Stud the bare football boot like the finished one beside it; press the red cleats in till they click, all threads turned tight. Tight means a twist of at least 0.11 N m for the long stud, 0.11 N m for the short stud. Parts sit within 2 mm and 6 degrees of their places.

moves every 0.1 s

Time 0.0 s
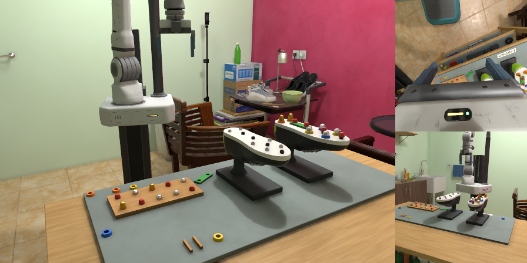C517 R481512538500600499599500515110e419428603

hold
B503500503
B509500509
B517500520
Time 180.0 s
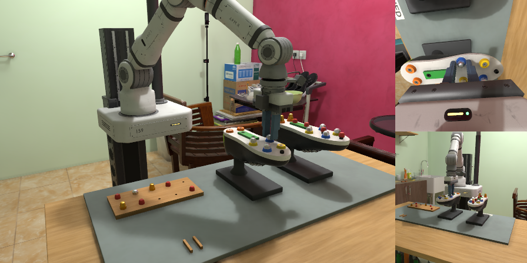C517 R552562450500600500546500411023e492459506

R496475500500491500500
R489470500500482500500
R473478499500472499500
R457493499500465499500
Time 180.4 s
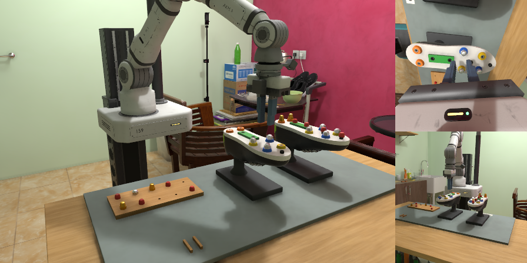C517 R546552450500600500568500426023e486453508

R451509499500462500500
R452521499500461500500
R453526498500461500500
R452525498500461500500
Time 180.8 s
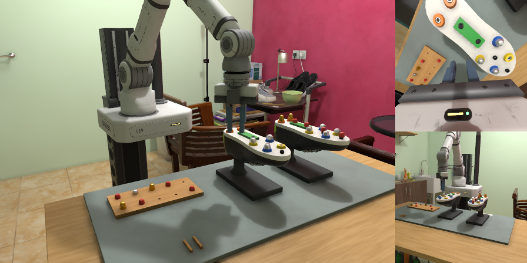C517 R525559448501600500597499475023e476448508

R452525499500461500500
R453525499500461500500
R453525498500461500500
R453525498500461500500
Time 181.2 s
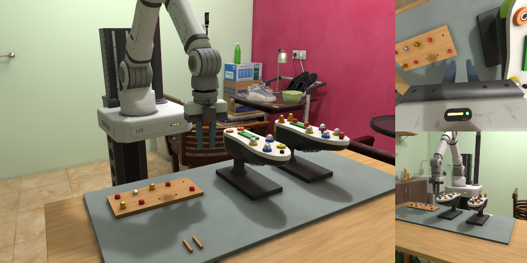C517 R504570447501600500594499533023e469447504

R453525499499461500500
R453526499499462500500
R453526499500462500500
R454525498500461500500
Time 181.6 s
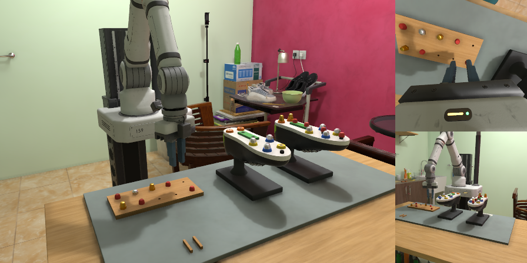C517 R484582446501600500561499579023e462449498

R459523498500461500500
R466520499499462500500
R477515500499470501500
R486511500500479501500
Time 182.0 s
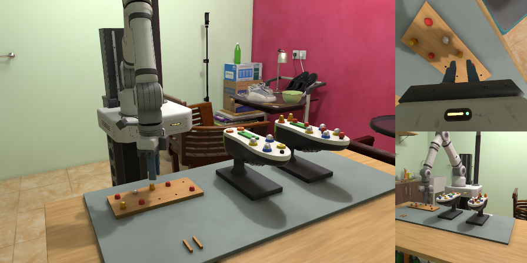C517 R469591445500600500512500599023e456452492

R494507500500489500500
R498503500
hold
R500500500
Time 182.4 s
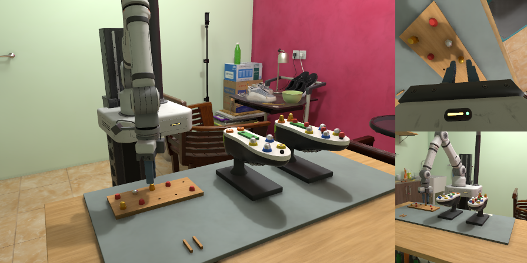C517 R467593445500600500502500600023e455453490

hold
hold
R500507500
R500514500500501500500
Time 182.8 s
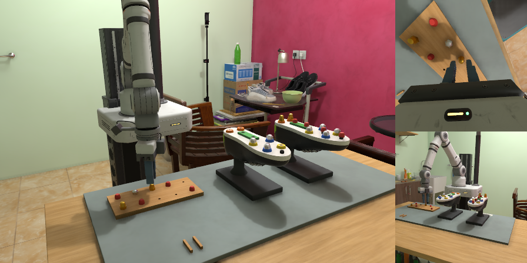C517 R467594445500600500503500600023e455454489

R500515500
R500512500
R499508501
R500505500
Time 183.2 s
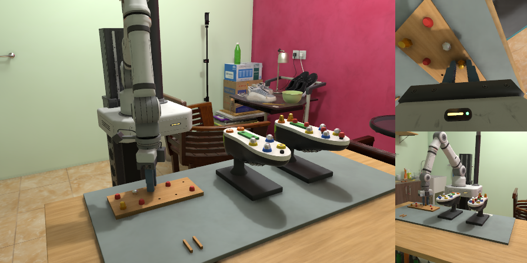C517 R467599445500600500503500600023e456458486

hold
R500500500
R500499500500500500477
hold
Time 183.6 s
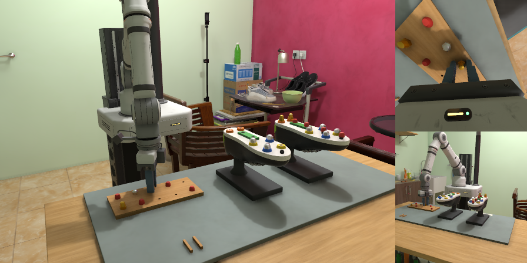C517 R467600445500600500503500600019e456458485

R500500500
hold
hold
hold
R500494500
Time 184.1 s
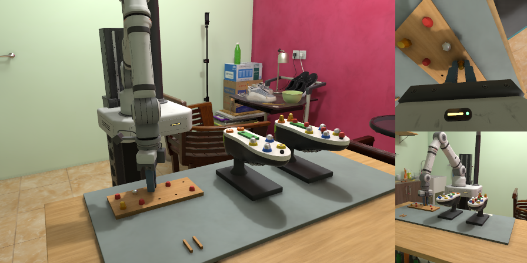C517 R467600445500600500503500600014e456458485

R500486501
R505476503
R512469506500498500500
R524467511500491500500
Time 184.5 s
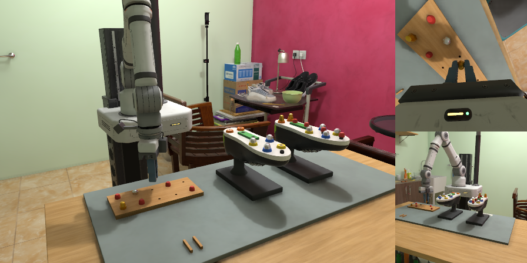C517 R469590446500600500502500600014e456452492

R535468516500482500500
R542471518500471500500
R544474519501464500500
R544476519501461499500
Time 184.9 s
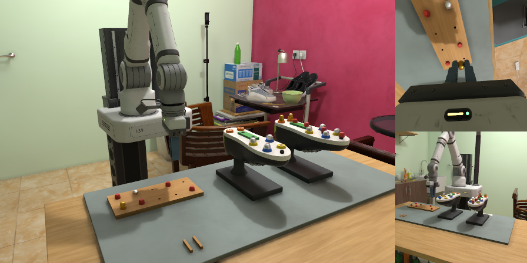C517 R486578454499600500463500593014e462445505

R544475520500461499500
R544475520500461499500
R544475520500461499500
R544476519501461499500
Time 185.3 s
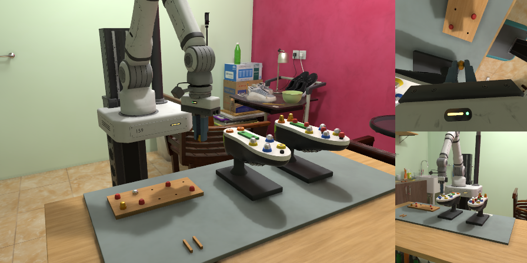C517 R505567463500600500417500556014e467441515

R543477519501461500500
R539482518500461499500
R534488515500462499500
R523497510501470499500
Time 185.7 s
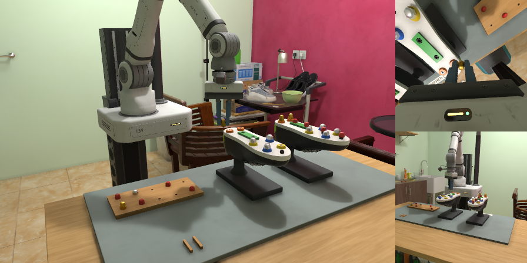C517 R522559471500600500400500501014e472440522

R513505505501480500500
R505506502500489500500
R501503501
hold
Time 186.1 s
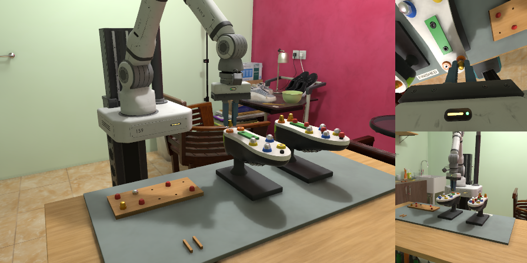C517 R526560473500600500402500481014e474441521

hold
hold
R500503500
R500505500
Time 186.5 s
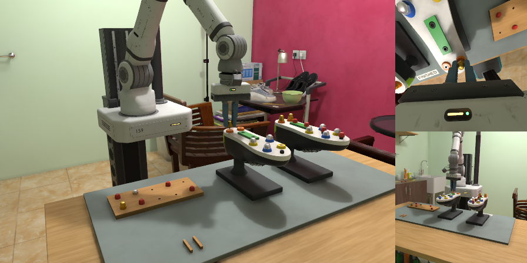C517 R526561473500600500402500481014e475441521

R500505499
R500504500
R500504500
R500503500500504500500
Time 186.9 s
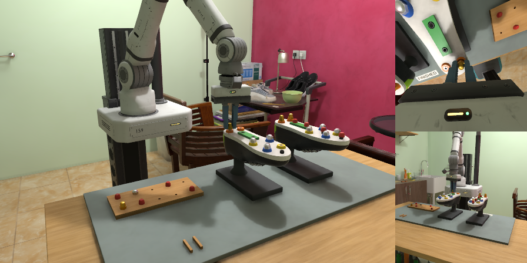C517 R526563473500600500402500482014e476442520

R500503500500523500500
R500503500500543500500
R500503500500553500500
R500503500500555501500
